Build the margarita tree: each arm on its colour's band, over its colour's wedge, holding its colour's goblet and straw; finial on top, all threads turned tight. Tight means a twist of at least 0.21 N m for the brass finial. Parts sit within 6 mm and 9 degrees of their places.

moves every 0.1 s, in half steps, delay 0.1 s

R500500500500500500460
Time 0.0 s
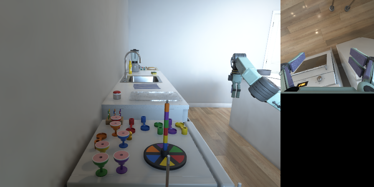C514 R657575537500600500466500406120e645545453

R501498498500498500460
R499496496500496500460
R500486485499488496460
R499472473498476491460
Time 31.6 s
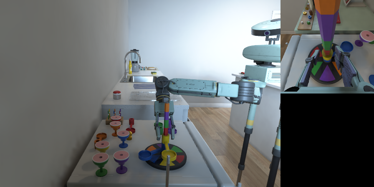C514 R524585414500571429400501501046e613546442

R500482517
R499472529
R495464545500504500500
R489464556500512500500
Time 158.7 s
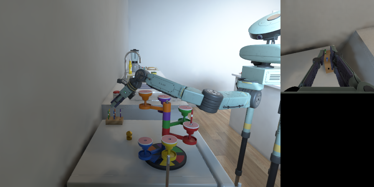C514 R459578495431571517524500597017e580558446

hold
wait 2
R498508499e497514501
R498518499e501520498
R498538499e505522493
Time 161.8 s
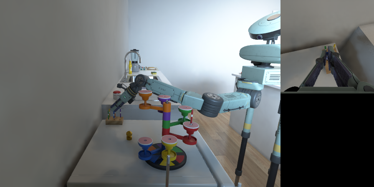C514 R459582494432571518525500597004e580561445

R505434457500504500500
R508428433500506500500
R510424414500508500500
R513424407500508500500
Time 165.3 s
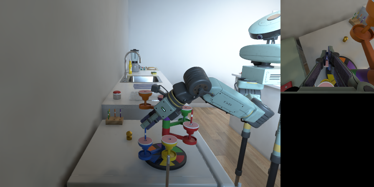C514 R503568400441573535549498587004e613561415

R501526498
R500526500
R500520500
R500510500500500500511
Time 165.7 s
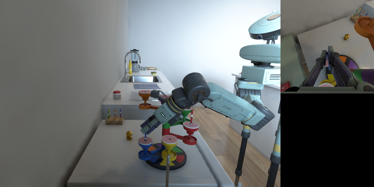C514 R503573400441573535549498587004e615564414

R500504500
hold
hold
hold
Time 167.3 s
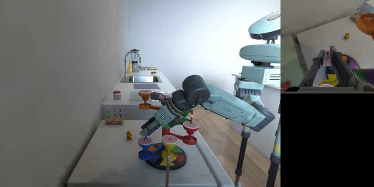C514 R504573400441573535549498587017e615565414

R514450492
R502436501
R478426520500498500500
R457418535500496500500
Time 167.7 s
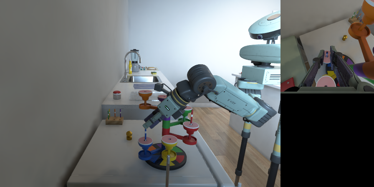C514 R506562399441572535549498587017e613555416

R440414546500494500500
R436418551
R435434559499496502500
R434458567499494502500
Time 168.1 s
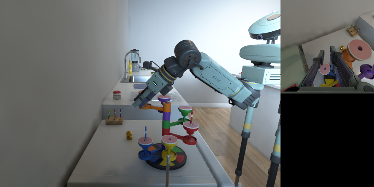C514 R493544409440572534546497589017e598540430

R435486578499492502500
R435510589499492502500
R437526594499494502500
R439530597499494502500
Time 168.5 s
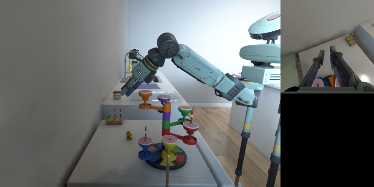C514 R479542427438572530542498591017e592541436

R440530597499494502500
R440532599499494502500
R438532599
R438532599500494500500
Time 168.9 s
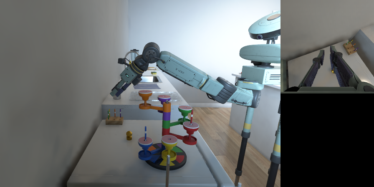C514 R466549448436572527538499593017e585544443

R439530597500494500500
R440530597499494502500
R442534598499494502500
R450538595499492502500
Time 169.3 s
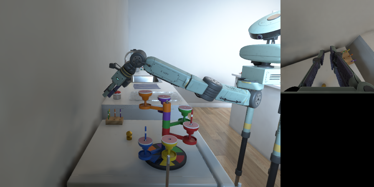C514 R453556470435572525534499594017e576545457

R469546591499492502500
R490556579499492502500e493540495
R508566565499490502500
R518570554501492503500
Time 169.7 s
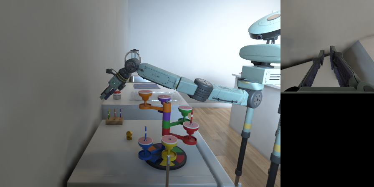C514 R448567488433571520528500596017e573552459

R519556535502496501500
R513540518500498500500
R506524507
hold
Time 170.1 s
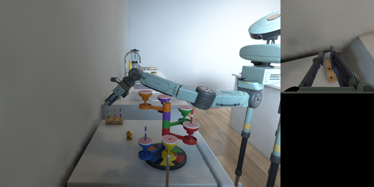C514 R451578495431571517525500597017e575558454

R501502498
hold
hold
hold
hold
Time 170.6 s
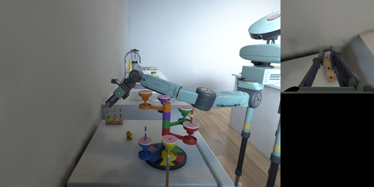C514 R451578495431571518525500597017e575558454

R500508500
R498518499500498500500
R498536499
R498550499
R500556500
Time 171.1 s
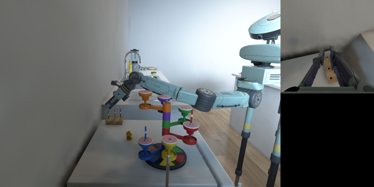C514 R451584495431571517524500597017e575561453

R500548500
R500532500
R500516500
hold
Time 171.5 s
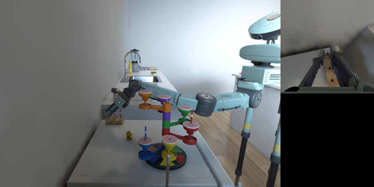C514 R451592495431571517524500597017e576565452

hold
R500500500501500498483
hold
hold
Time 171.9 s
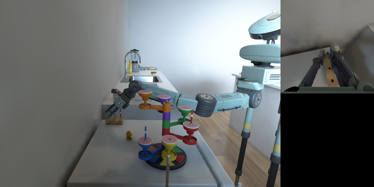C514 R451593495432571517524500597015e576565452

hold
R500502500
hold
hold
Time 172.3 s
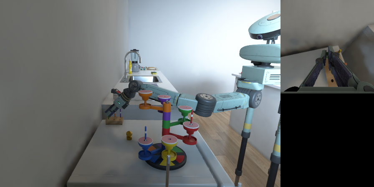C514 R451593495432571517524500597005e576565452

hold
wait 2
R500498500
R500496500
R500484500
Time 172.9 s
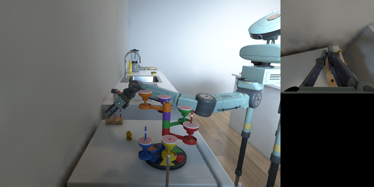C514 R451593495432571517524500597004e576565452

R500472500
R500460500
R502452501
R510450497500498500500
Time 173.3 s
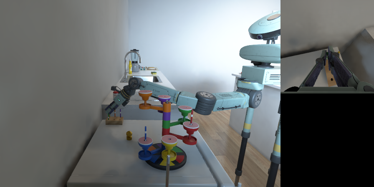C514 R451586495432571517524500597004e575561453

R521448491500496500500
R546446481500494500500
R570446473500490500500
R589444462500488500500
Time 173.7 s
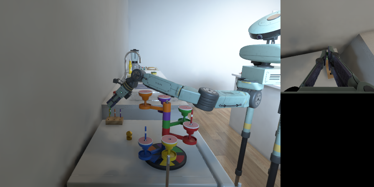C514 R458575492431571515521500598004e581555445

R598446460500486500500
R605446458501486498500
R606448456501486498500
R605452454501486498500
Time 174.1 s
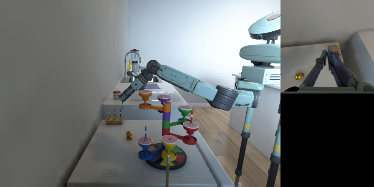C514 R476565485429570508512500599004e592550433

R604458451501488498500
R606462445501488498500
R604466443499488497500
R606470439499490497500e584496457
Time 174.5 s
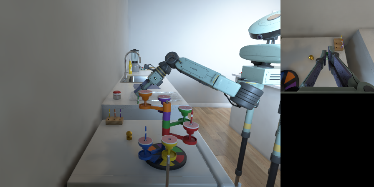C514 R501554473428570501501500600004e613544418

R606472439501490496500
R602472438501490498500
R601470435501488498500
R590470429501488498500
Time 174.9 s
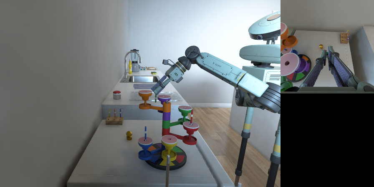C514 R524548460429570495494500600004e633544410

R579470418501486498500
R565468405501484498500
R552468395501482498500
R542476398501482498500
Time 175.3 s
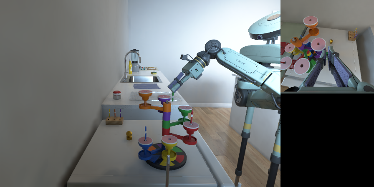C514 R540541442430571488483500599004e649545407

R533486412500484500500
R522496442498490499500
R512504468498494499500
R506508485
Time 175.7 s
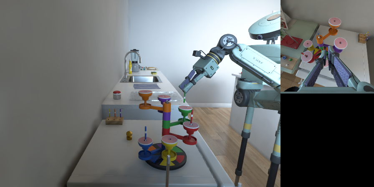C514 R546538426432571482474500597004e655547407

hold
R500504500
hold
hold
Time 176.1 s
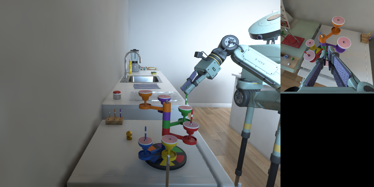C514 R546540425432571481473500596004e656547407

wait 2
R498502499
R500504500501500503500
R499510502
R499514502499500504500
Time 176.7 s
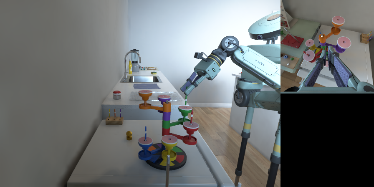C514 R546540425432570481473500596004e656548407

R499520502499500502500
R500522500
R501524498
R500526500
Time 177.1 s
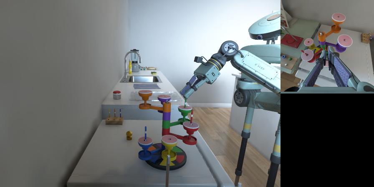C514 R546545425431570481473500596004e658552406

R500520500
R500510500500500500511
hold
hold
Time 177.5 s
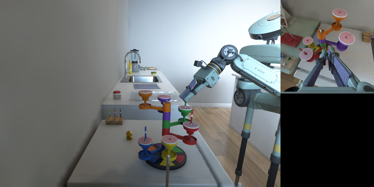C514 R546548425431570481473499596007e659554406

hold
hold
hold
R502498501
R506494502
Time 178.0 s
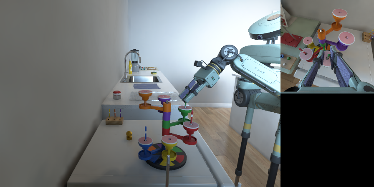C514 R546548425431570481473499596017e659554406

R517482506
R524468511500504500500
R522454521500510500500
R511448534500514500500
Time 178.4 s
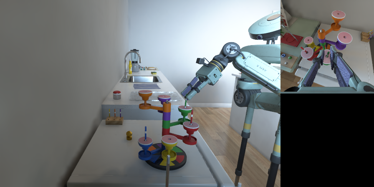C514 R549545426431570482474499597017e660552406

R482464555501514498500
R452486572501514498500
R430508585498510499500e420474509
R420522590500506500500
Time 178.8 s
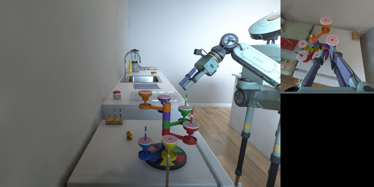C514 R544537439430570490485500599017e648545408

R418528593500504500500
R418530595
R418530595499502502500
R418532593
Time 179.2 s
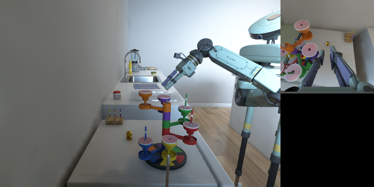C514 R528542457430571491487500599017e634540411

R415532597502504501500
R414532594
R413534590499504502500
R414538581499504502500
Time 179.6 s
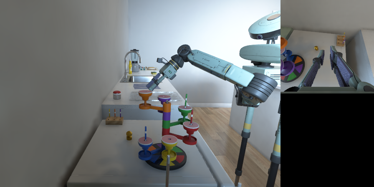C514 R508550480430571493489500599017e608535424

R410546569502506501500
R404556558502506501500
R401564549499506502500
R400568544499508502500
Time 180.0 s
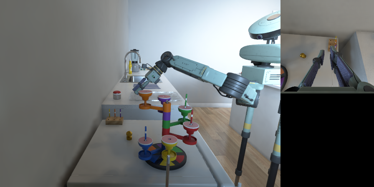C514 R491559493430571495493500600017e596538434

R410566537499508502500
R424562532500506500500
R447554521
R471540510501502503500
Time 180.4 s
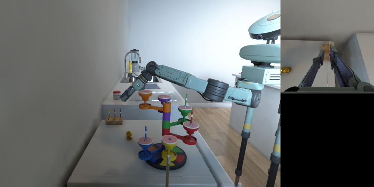C514 R470574503430572498498500600017e581547447

R489524502
R496512499
hold
hold
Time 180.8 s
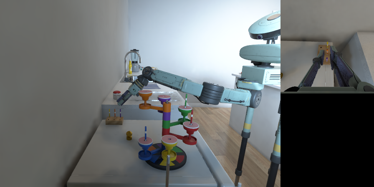C514 R468578503429571499499500600017e580549447

R501500498
hold
hold
R500508500
R500518500
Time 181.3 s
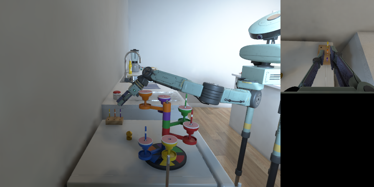C514 R468578503429571499499500600017e581549447

R501536498
R501550498
R500554500
R501550503
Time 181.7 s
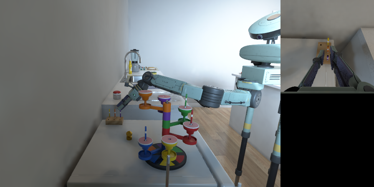C514 R468588503429571499499500600017e580554446

R500532500498500499500
R500518500
hold
hold
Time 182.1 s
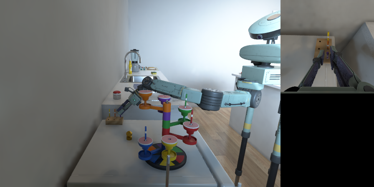C514 R468593503429571499498500600017e580556446

R500498500500502500483
hold
hold
hold
